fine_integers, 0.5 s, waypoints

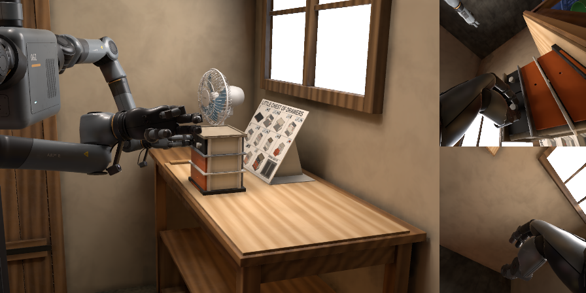R 518 -356 1098, 52 -84 12, 83 53 15, 50, tips 17 14 124, 27 80 125, 6 80 125, -13 40 67. L 488 396 920, 95 32 0, -31 91 -27, 10, tips 17 -31 124, 24 -57 124, 6 -57 124, -14 -42 57. Base. Camera 590 -1274 1262, 1 98 -21, 100 0 1
51790,-35630,109758,8202,12421,-7083,4978,1699,1365,12363,2654,7984,12489,560,8002,12457,-1309,4018,6697,48793,39579,92013,-4635,15041,439,1001,1691,-3082,12354,2443,-5734,12440,560,-5734,12391,-1351,-4234,5657,0,0,0

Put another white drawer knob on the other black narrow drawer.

51778,-35653,109778,8202,12417,-7081,5000,1709,1356,12362,2661,7953,12489,560,8041,12457,-1311,4017,6707,48701,39768,92024,2271,16088,7278,0,1720,-4240,12038,2449,-5212,12267,560,-4883,11949,-1341,-4242,5659,-13,-1,1
